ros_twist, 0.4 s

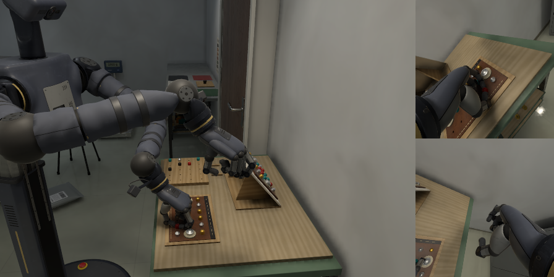R 699 -219 255, 0 0 -100, 100 0 0, 28, tips 16 17 107, 16 77 108, 6 43 74, -10 40 66, -21 39 59. L 542 -131 12, 1 0 -100, -100 5 -1, 3, tips 18 -34 105, 20 -58 107, 6 -45 63, -10 -43 56, -22 -42 51. Base. Camera 782 -857 625, -19 90 -39, 98 21 1

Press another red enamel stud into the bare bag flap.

right_twist: {linear: {x: 0.000, y: 0.000, z: 0.000}, angular: {x: 0.00, y: 0.00, z: 0.00}}
right_gripper: {position: 0.028}
right_thumb: {thumb_x: 0.000, thumb_y: 0.000, thumb_z: 0.000}
right_index: {index_x: 0.000, index_y: 0.000, index_z: 0.000}
right_middle: {middle_x: 0.000, middle_y: 0.000, middle_z: 0.000}
right_ring: {ring_x: 0.000, ring_y: 0.000, ring_z: 0.000}
right_little: {little_x: 0.000, little_y: 0.000, little_z: 0.000}
left_twist: {linear: {x: -0.001, y: -0.001, z: 0.032}, angular: {x: 0.00, y: 0.00, z: 0.00}}
left_gripper: {position: 0.009}
left_thumb: {thumb_x: -0.002, thumb_y: 0.026, thumb_z: 0.007}
left_index: {index_x: -0.001, index_y: -0.023, index_z: 0.007}
left_middle: {middle_x: 0.000, middle_y: 0.000, middle_z: 0.000}
left_ring: {ring_x: 0.000, ring_y: 0.000, ring_z: 0.000}
left_little: {little_x: 0.000, little_y: 0.000, little_z: 0.000}
cmd_vel: {linear: {x: 0.000, y: 0.000}, angular: {z: 0.000}}
